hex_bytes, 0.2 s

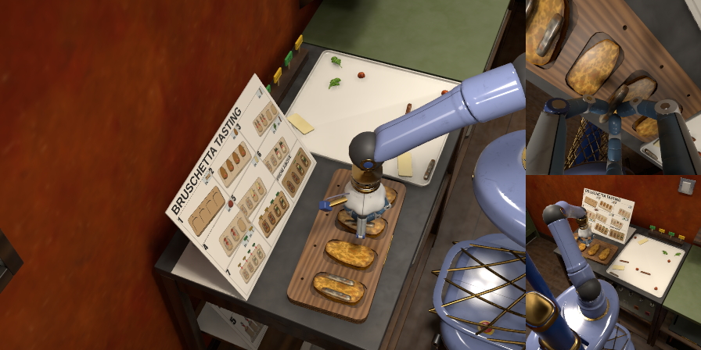R 134 1231 822, 0 100 0, 18 0 98, 11, tips 0 -15 131, 10 8 131, -10 8 130. Base. Camera 1309, -6 78 62, 100 7 0

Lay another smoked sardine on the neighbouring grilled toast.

86E5D98BD7F980396CFFF800800800800800800800800800800800800
